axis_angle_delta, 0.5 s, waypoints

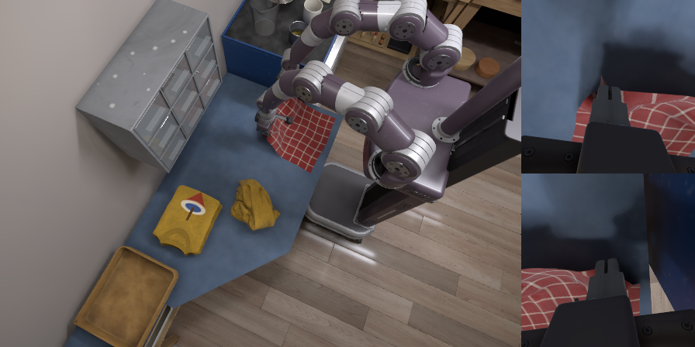R 503 -116 854, 1 0 -100, -1 -100 0, 2. L 505 88 855, 0 0 -100, 0 -100 0, 2. Base. Camera 290 619 1957, 14 -30 -94, -91 -41 0

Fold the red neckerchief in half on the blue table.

right position: -5.2 0.2 2.0; rotation: -0.11 0.98 -0.15 0.4; gripper: 0.0
left position: -5.3 0.2 2.0; rotation: 0.00 0.99 0.13 0.4; gripper: 0.0
base: 0.0 0.0 0.0
